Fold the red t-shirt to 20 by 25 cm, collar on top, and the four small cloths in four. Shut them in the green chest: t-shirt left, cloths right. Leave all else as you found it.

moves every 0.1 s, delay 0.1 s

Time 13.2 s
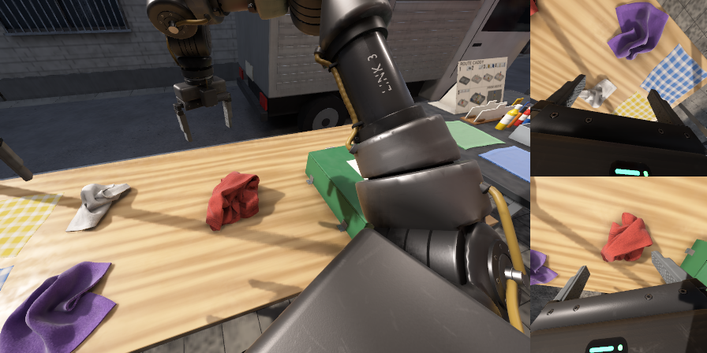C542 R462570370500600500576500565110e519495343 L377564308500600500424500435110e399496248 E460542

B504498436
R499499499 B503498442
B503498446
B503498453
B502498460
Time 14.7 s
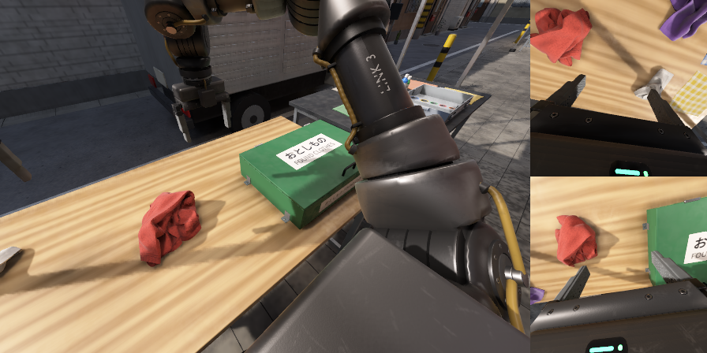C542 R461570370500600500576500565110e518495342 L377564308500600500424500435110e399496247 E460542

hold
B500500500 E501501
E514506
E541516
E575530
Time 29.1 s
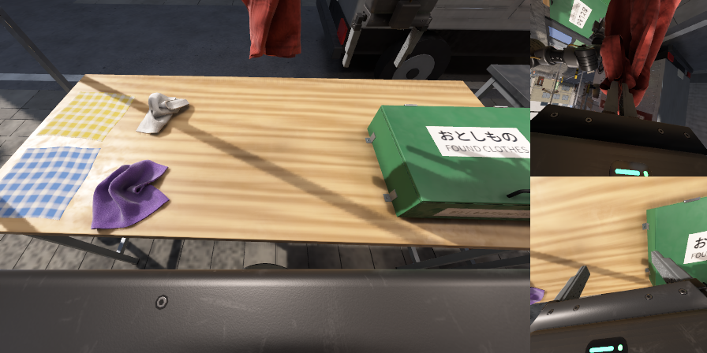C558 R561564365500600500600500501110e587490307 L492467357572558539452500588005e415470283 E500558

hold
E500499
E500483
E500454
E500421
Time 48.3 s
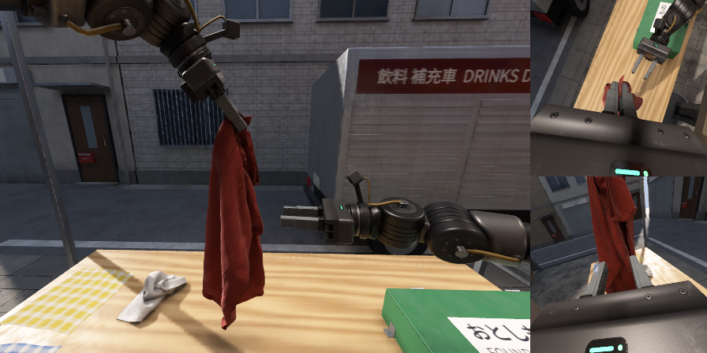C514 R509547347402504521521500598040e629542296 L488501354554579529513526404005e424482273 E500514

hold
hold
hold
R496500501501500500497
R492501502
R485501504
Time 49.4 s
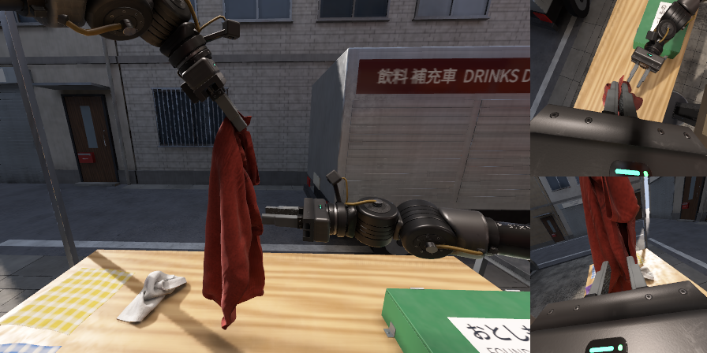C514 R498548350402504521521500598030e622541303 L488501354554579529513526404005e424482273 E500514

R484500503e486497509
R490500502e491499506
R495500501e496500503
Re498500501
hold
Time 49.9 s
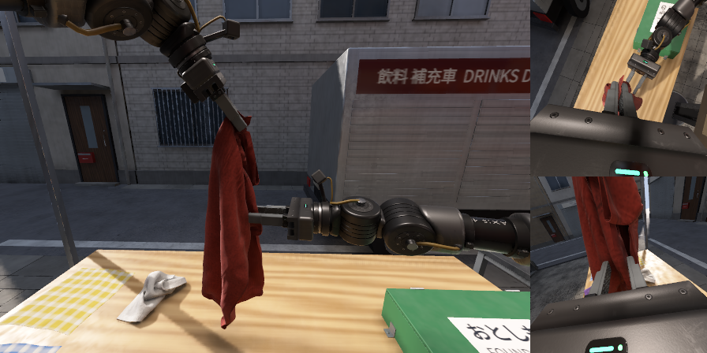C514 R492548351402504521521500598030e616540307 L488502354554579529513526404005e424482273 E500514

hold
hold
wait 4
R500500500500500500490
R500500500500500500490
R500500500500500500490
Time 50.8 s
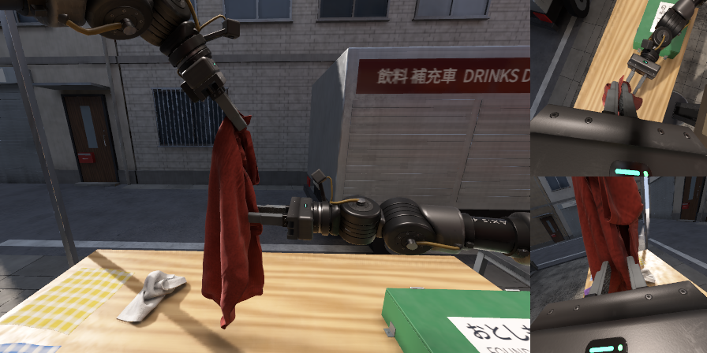C514 R492548351402504521521500598029e616540307 L488501354554579529513526404005e424482273 E500514

R500500499500500500490
R500500499500500500491
R500500500500500500503
R500500500500500500495
R500500500500500500494
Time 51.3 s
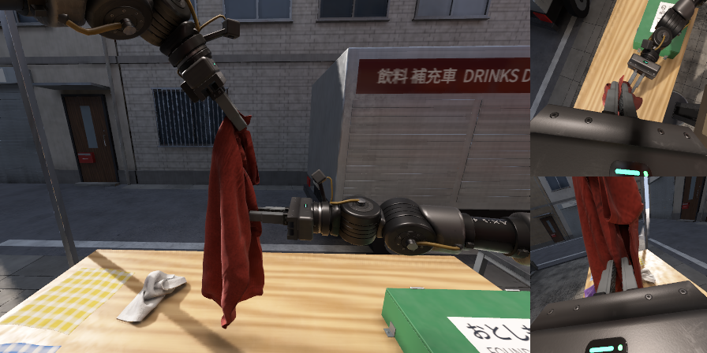C514 R492548351402504521521500598012e616540307 L488501354554579529513526404005e424482273 E500514

R500500499500500500494
R500499500500500500495
hold
hold
hold
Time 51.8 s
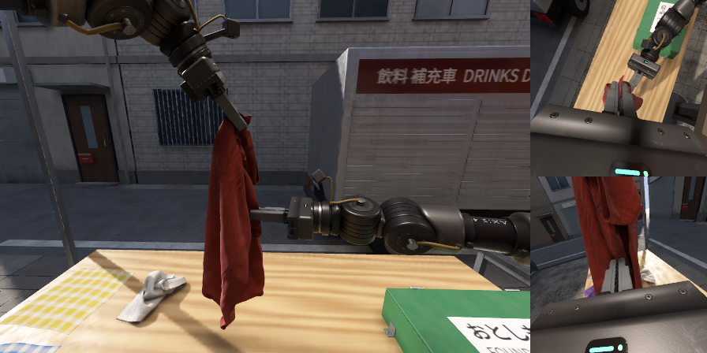C514 R492548351402504521521500598003e616540307 L488501354554579529513526404005e424482273 E500514

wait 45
R508497499500500498500
R518494499499500495500
R528488498498500491500e517479479
R534484498497500489500e517473475
R537479498497500487500e516470472
R536478499497500486500e511470473
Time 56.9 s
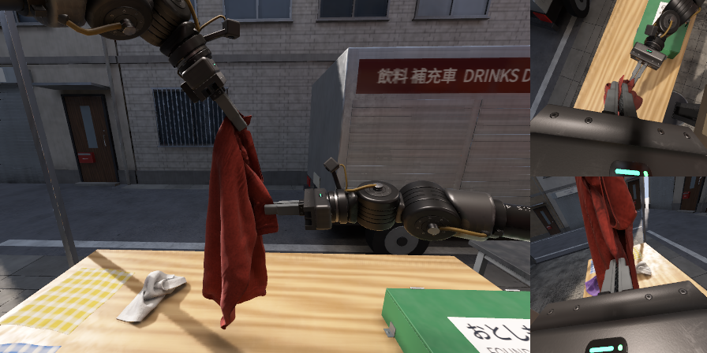C514 R502544351403514521521500598003e622533300 L488501354554579529513526404005e424482273 E500514

R533475500497500485500
R531472500497500484500
R528468500496501484500
R526466500496502484500
R524462500497502484500
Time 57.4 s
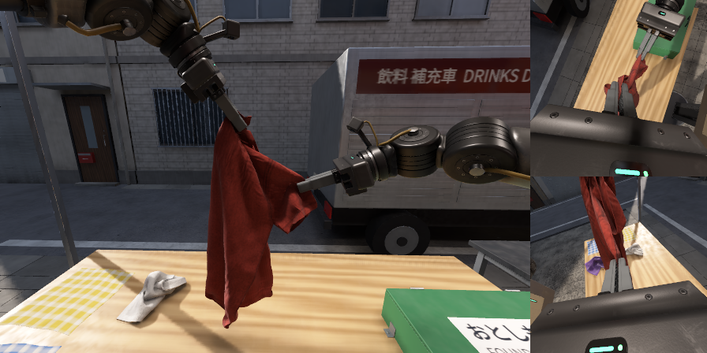C514 R519531351410540519521500598003e624518288 L488501354554579529513526404005e424482273 E500514

R522461501497501485500
R517462501497501486500
R513466502497501487500
R508472501498501490500
R505480501499501493500
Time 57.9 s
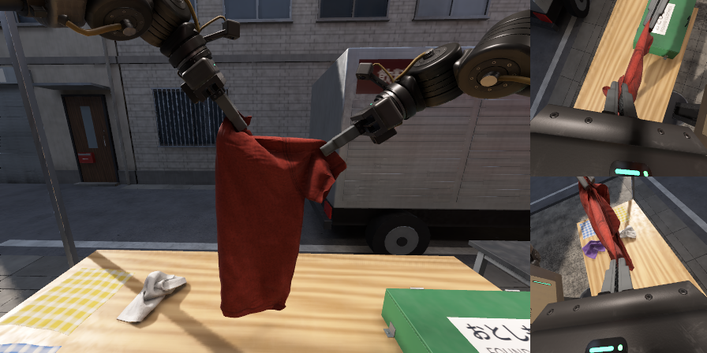C514 R529512351423562518523500597003e610499280 L488501354554579529513526404005e424482273 E500514

R503490500
R502496500
hold
hold
hold
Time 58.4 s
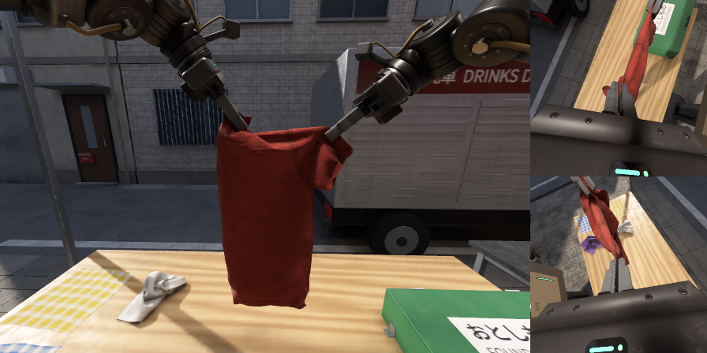C514 R531506351427566518524500597003e604494278 L488501354554579529513526404005e424482273 E500514

hold
R500500500
hold
hold
hold
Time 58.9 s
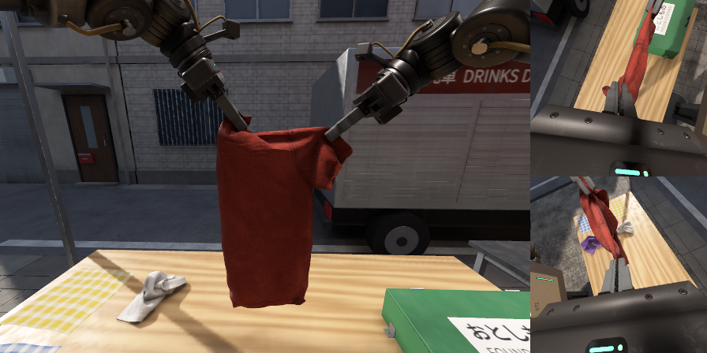C514 R531507351427566518524500597003e604494278 L488501354554579529513526404005e424482273 E500514

hold
hold
hold
hold
hold
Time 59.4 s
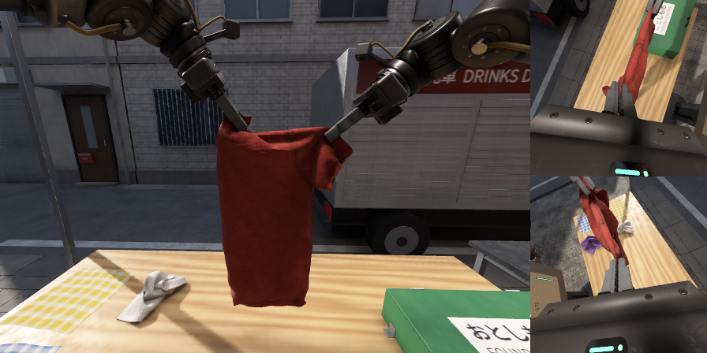C514 R531507351427566518524500597003e604494278 L488501354554579529513526404005e424482273 E500514

hold
hold
hold
hold
hold
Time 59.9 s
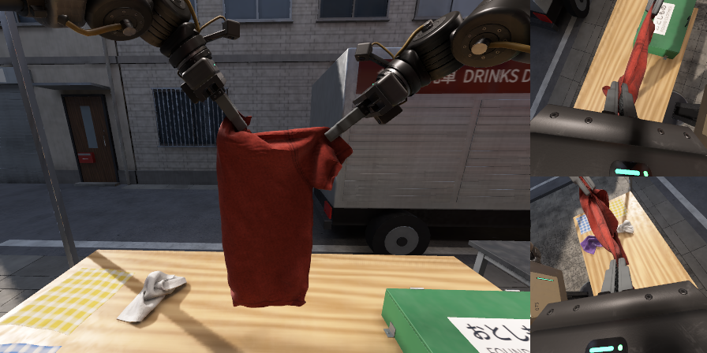C514 R531507351427566518524500597003e604494278 L488501354554579529513526404005e424482273 E500514

hold
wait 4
R497495500500500501500 L499501500
R493489500500500503500 L498503500
R487481500501500505500 L497505500
R484475501502500507500 L497506499
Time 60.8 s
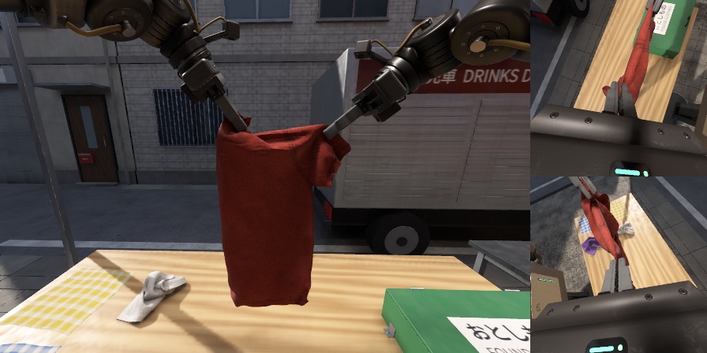C514 R530505351426565518524500597003e603494279 L488502354554579529513526404005e423482273 E500514

R482472501502500508500 L497507499e493502502
R482471501502500508500 L497507499e493503503
R481471500502500508500 L497508500
R482472501502500508500 L497508500
R482471501502500508500 L497507500
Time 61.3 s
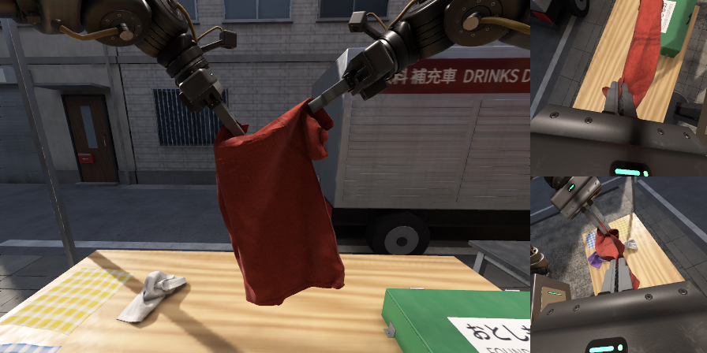C514 R521491352419555520524500597003e599493281 L487506354554579529513526404005e420483274 E500514

R483472500502500508500 L497507500
R486478500502500506500 L498506500e495503503
R491486500501500504500 L498504499e496503504
hold
R500497500 L500501500
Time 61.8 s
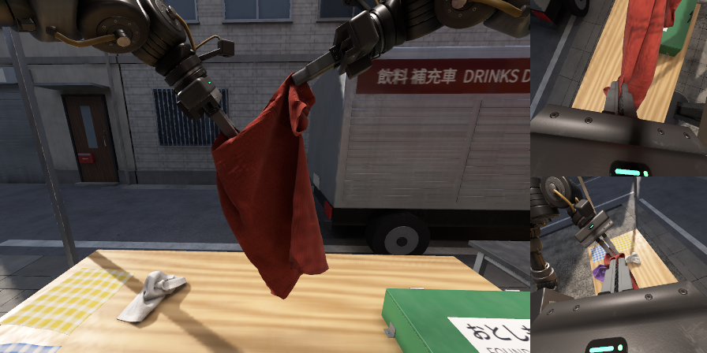C514 R513480352413545521524500597003e593493284 L486509354555579529513526404005e418484275 E500514

hold
hold
hold
L499501500500500500540
L499501500500500500540
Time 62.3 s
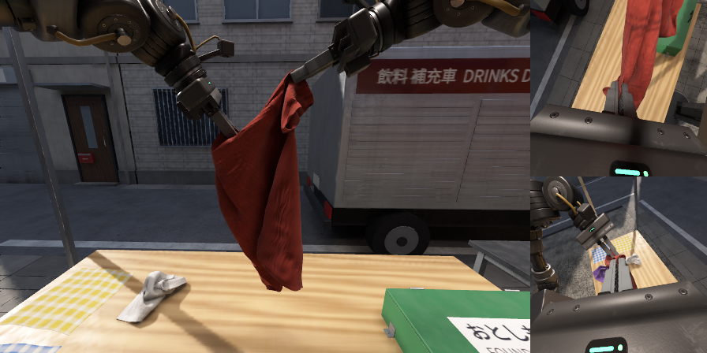C514 R513479352413545521524500597003e593493284 L486509354554579529513526404005e418484275 E500514

L499501500500500500540
L500500500500500500534
hold
hold
hold
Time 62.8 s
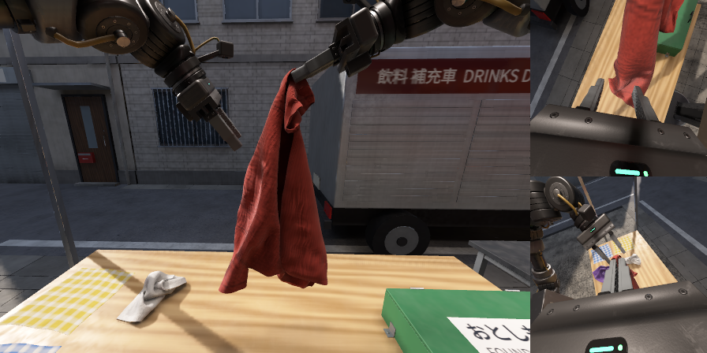C514 R513479352413545521524500597003e593493284 L485509354555579529514526404050e417484275 E500514

L500499499
hold
hold
hold
L494496498
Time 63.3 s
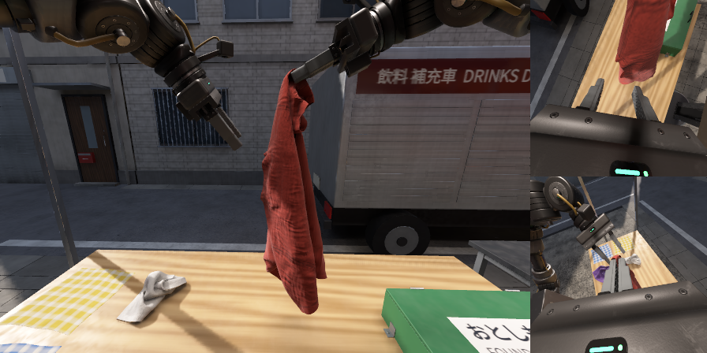C514 R513479352413545521524500597003e593493284 L485509354555579529514526404050e418484275 E500514

L488491497500500501506
L480485494
R500499499 L477483492501500500509
L476486492500500499500
L478491493500500498500
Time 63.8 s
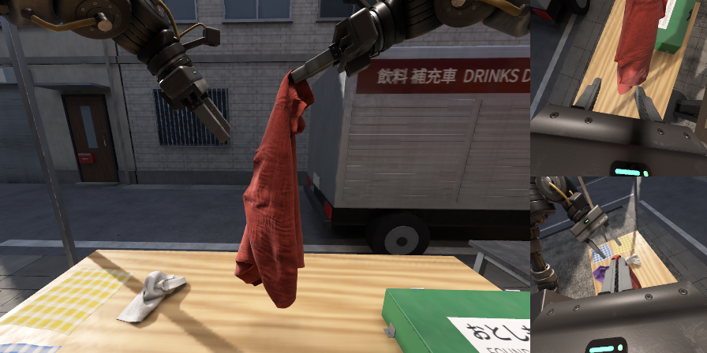C514 R513479352413545521524500597003e593493284 L479504352554579529513526404059e415483272 E500514

L480497494499500496500
L482502495498500493500
L484505495498499492500
L484507494498499492500e466514502
L485510494498499492500e466517502
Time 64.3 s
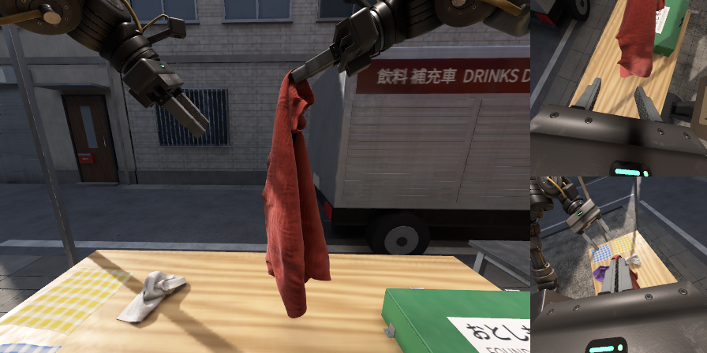C514 R513479352413545521524500597003e593493284 L469503349561574528516523404059e403485269 E500514

L486512494498499492500
L487515495498499492500
L487518495498500492500
L487522495498500491500
L488525496498499491500
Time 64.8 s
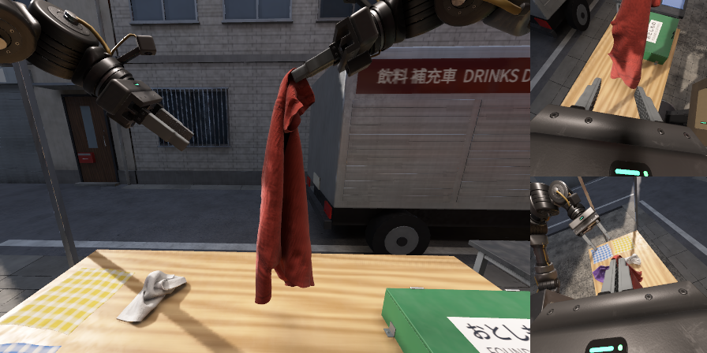C514 R513479352413545521524500597003e593493284 L462509346570566527520517404059e386494270 E500514

L489527496498499492500
L490530496498499492500
L491535496498499492500
L492539496498500491500
L492543497498500492500
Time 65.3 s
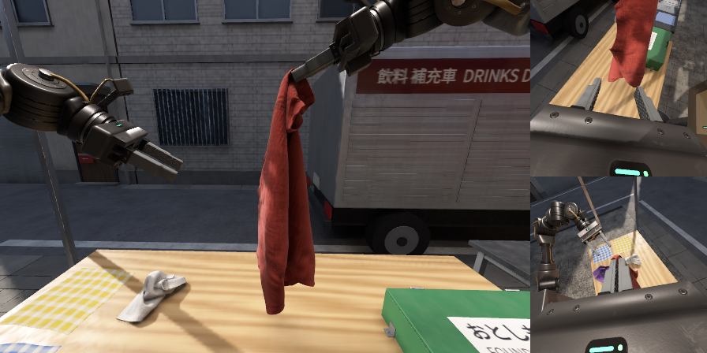C514 R513479352413545521524500597003e593493284 L456524344579556526524511404059e369510270 E500514

L493546498498499492500
L495550498499499492500e477536499
L496553498499499492500e480536499
L497553498498500492500e484534501
L498548499498500493500e488530502
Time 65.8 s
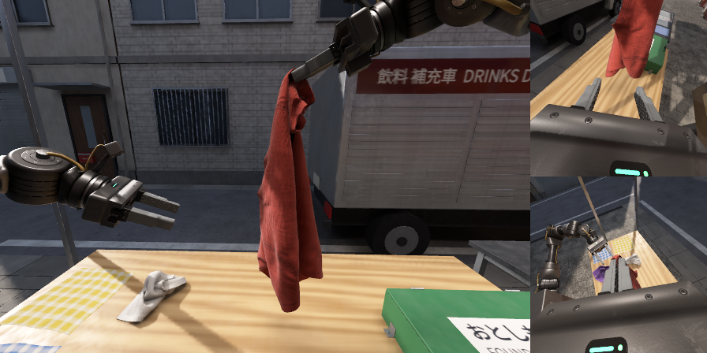C514 R513479352413545521524500597003e593493284 L453548343586544526527505404059e357528270 E500514

L498539500499499495500
L499529500499499497500
L500515499
hold
hold
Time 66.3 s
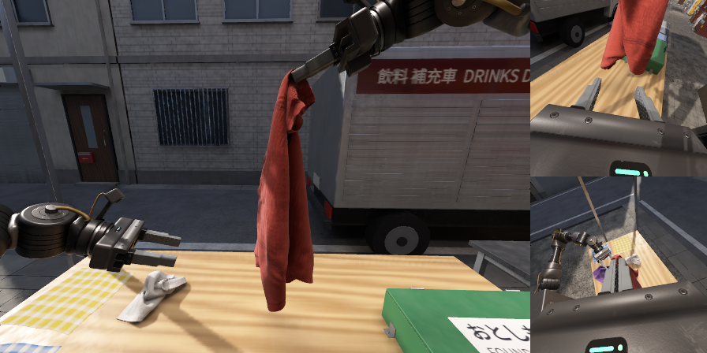C514 R513479352413545521524500597003e593493284 L453566343589538526528500404059e353539271 E500514

hold
hold
hold
hold
hold
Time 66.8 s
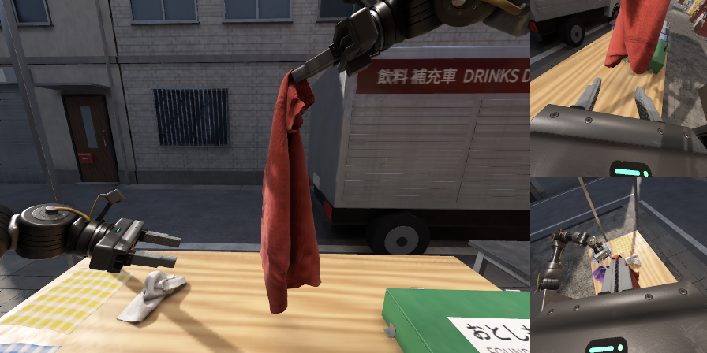C514 R513479352413545521524500597003e593493284 L453566343589538526528500404059e353539271 E500514

hold
hold
hold
hold
hold
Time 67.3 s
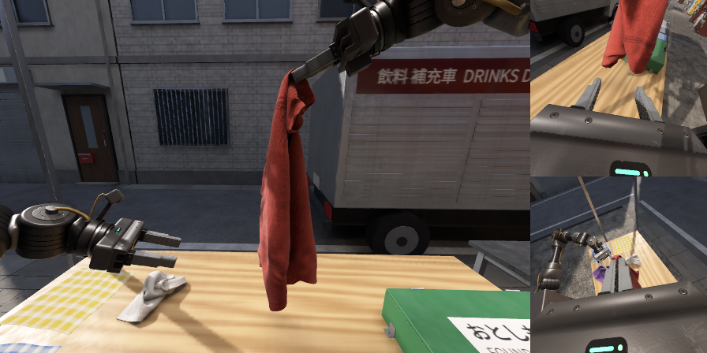C514 R513479352413545521524500597003e593493284 L453566343589538526528500404059e353539271 E500514

hold
hold
hold
hold
hold
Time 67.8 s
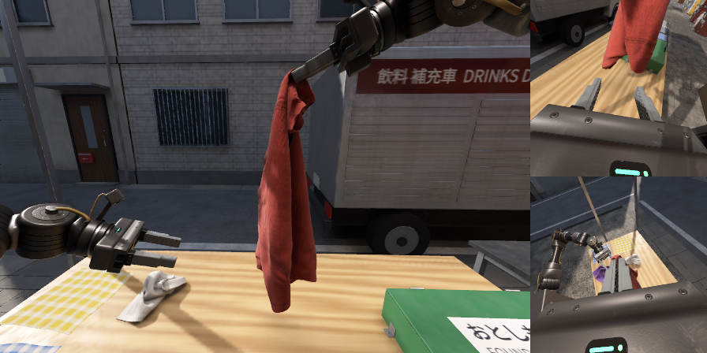C514 R513479352413545521524500597003e593493284 L453566343589538526528500404059e353539271 E500514

hold
hold
hold
hold
hold
